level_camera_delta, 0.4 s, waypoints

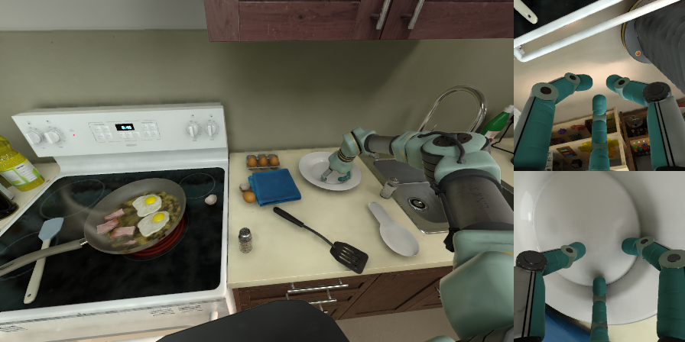R 325 565 646, 1 93 37, -1 37 -93, 52, tips 0 -27 147, 32 19 147, -33 19 147. L -439 362 77, 0 100 0, 96 0 27, 20, tips 0 18 147, 15 -9 147, -15 -9 147. Base. Head -15 40. Camera 649, 0 65 76, 100 0 0

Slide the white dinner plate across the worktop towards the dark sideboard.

R499501499500500500502i500500500m498502499 L500500500500500500499t500500499i500500500m500500500 B500500500 E500500
